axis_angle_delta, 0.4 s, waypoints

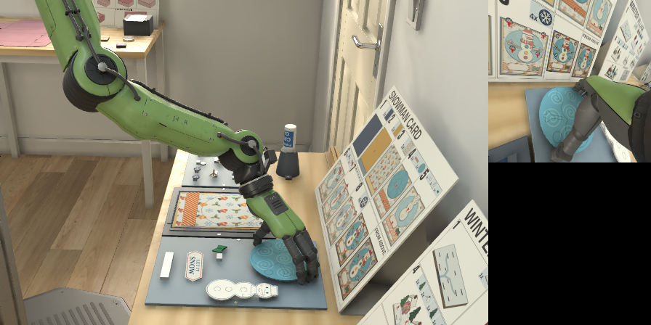R 350 -580 6, 0 -2 -100, 22 -98 2, 96, tips 16 -22 117, 21 117 117, 4 117 119, -13 113 118. Base. Camera -182 -1273 645, 48 76 -45, 85 -53 2

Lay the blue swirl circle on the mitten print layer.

position: 0.0 0.0 1.1; rotation: -0.86 0.10 -0.51 0.2; thumb: 0.0 1.3 0.5; index: -0.1 -1.0 0.4; middle: 0.0 -0.8 0.3; ring: 0.0 -0.4 0.1
base: 0.0 0.0 0.0
